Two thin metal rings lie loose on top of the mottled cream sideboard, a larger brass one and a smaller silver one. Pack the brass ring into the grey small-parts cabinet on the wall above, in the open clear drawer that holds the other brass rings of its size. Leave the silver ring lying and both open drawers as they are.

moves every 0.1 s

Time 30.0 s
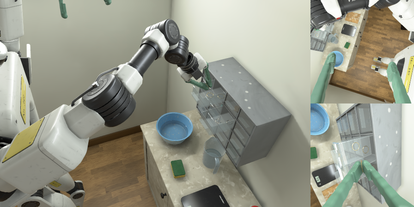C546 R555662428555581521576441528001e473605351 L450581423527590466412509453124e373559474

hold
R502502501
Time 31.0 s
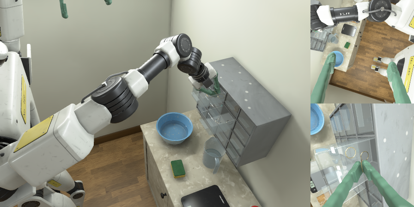C546 R568677433555581520576442529001e473618365 L450581424527590466412509453124e373559474

R503512501
R501510500
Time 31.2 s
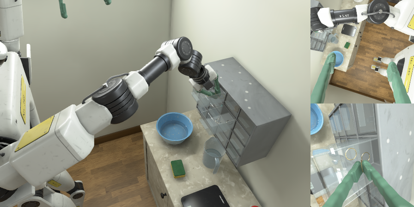C546 R568680433555581520576441528001e474620366 L450581424527590466412509453124e373559474

hold
hold
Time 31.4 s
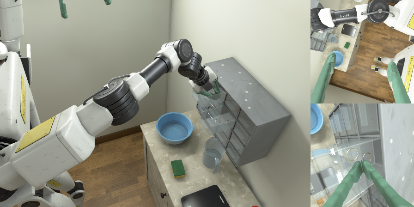C546 R569681433555581520576441528001e474621365 L450581424527590466412509453124e373559474

hold
R499500500
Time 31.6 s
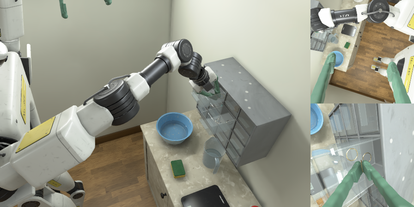C546 R569681433555581520576441528001e474620365 L450581424527590466412509453124e373559474

hold
R500500500
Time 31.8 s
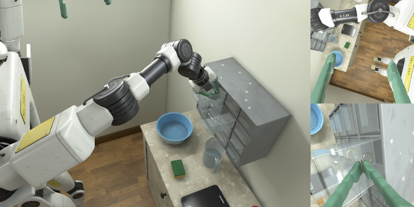C546 R569681433555581520576441528001e474620365 L450581424527590466412509453124e373559474

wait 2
R500499499
hold
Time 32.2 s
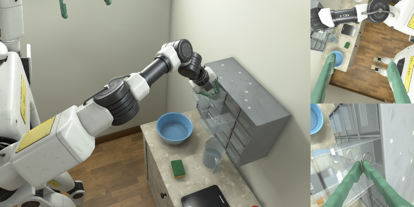C546 R569681433555581520576441528001e474620365 L450581424527590466412509453124e373559474

hold
R501500500
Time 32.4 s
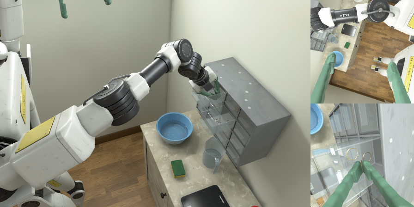C546 R569681432555581520576441528001e474620365 L450581424527590466412509453124e373559474

hold
R500500500500500500510
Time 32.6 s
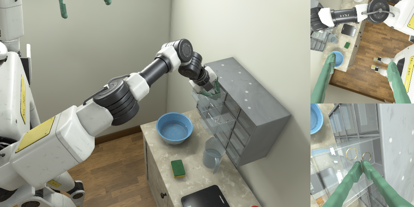C546 R569681432555581520576441528001e474620365 L450581424527590466412509453124e373559474

R499500500500500500507
hold
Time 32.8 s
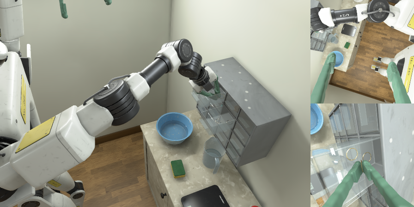C546 R569681433555581520576441528001e474620365 L450581424527590466412509453124e373559474

hold
hold
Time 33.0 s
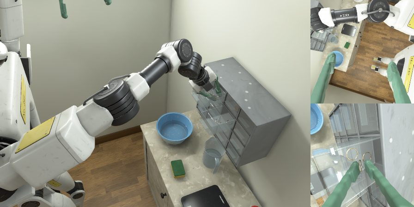C546 R569681432555581520576441528013e474620365 L450581423527590466412509453124e373559474

R497497499
R493494497
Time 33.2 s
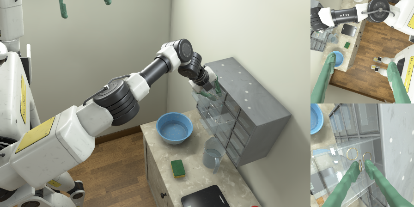C546 R568680432555581520576441528013e474620364 L450581424527590466412509453124e373559474

R489487495
R485483494500500501503
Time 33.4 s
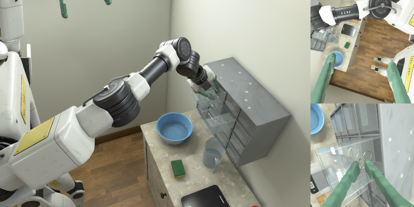C546 R567679432555581520576441528013e475617360 L450581424527590466412509453124e373559474

R480476493
R474473491500498501509
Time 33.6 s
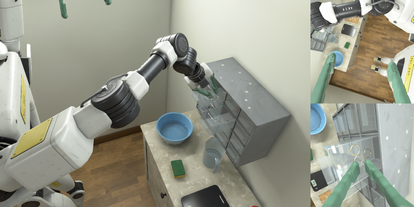C546 R563674430555581520576441528013e475613356 L450581423527590466412509453124e373559474

R469470489500497500500
R465469487500496500506e497471467
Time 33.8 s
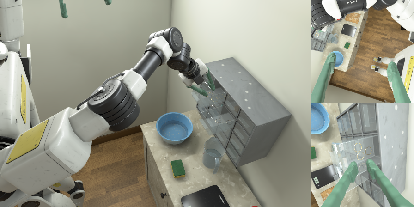C546 R556667428555581522575441530022e475608349 L450581424527590466412509453124e373559474

R465469487499496501500e489467471
R467471487499496501500e488470475
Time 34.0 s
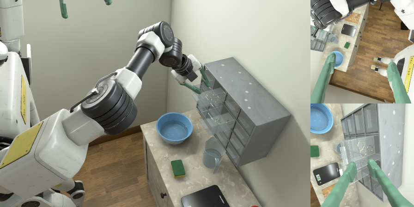C546 R548660425555580523574441532028e474601342 L450581423527590466412509453124e373559474

R474478491500497501500e489476481
R482487494500498502500e489481487
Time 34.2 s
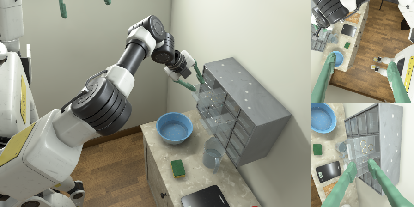C546 R542654423554580525573440534028e471595338 L450581423527590466412509453124e373559474

R492494497
R498498499499499501503
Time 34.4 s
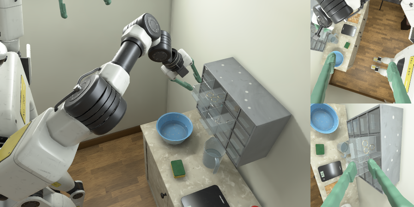C546 R540653422553581525573441534028e469593336 L450581423527590466412509453124e373559474

R500501501499499500503
R500500500500500500503
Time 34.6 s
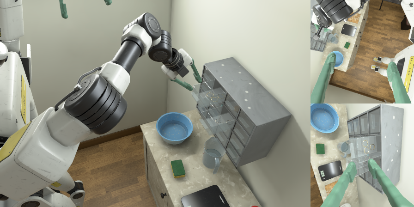C546 R540653422553581525573441535031e469593337 L450581424527590466412509453124e373559474

hold
hold
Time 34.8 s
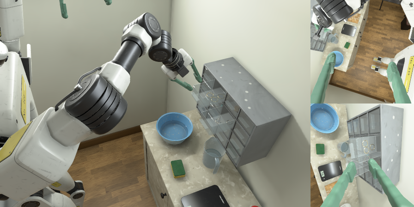C546 R540653422553581525573441535031e469592336 L450581424527590466412509453124e373559474

hold
hold
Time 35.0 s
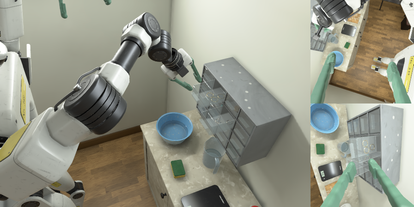C546 R540653422553581525573441535031e469592336 L450581423527590466412509453124e373559474

hold
hold
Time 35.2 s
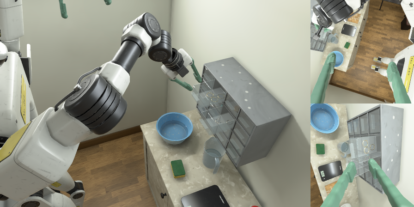C546 R540653422553581525573441535031e469593336 L450581424527590466412509453124e373559474

hold
hold
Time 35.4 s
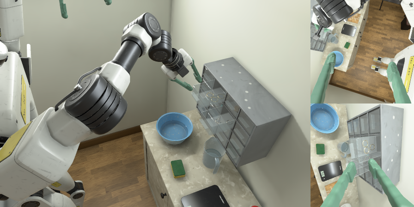C546 R540653422553581525573441535031e469593336 L450581424527590466412509453124e373559474

hold
hold
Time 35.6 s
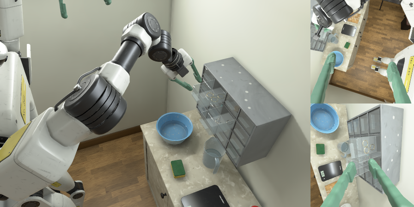C546 R540653422553581525573441535031e469593336 L450581423527590466412509453124e373559474

hold
hold
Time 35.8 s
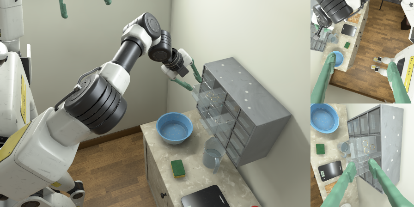C546 R540653422553581525573441535031e469593336 L450581424527590466412509453124e373559474

hold
hold
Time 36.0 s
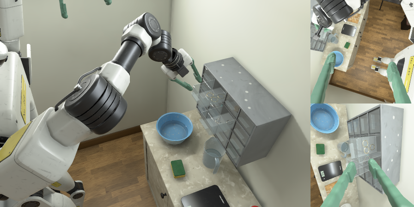C546 R540653422553581525573441535031e469593336 L450581424527590466412509453124e373559474

hold
hold
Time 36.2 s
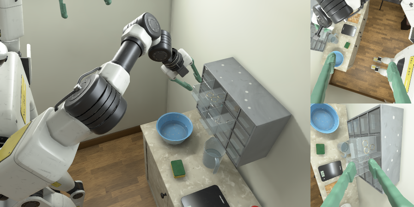C546 R540653422553581525573441535031e469593336 L450581424527590466412509453124e373559474

done
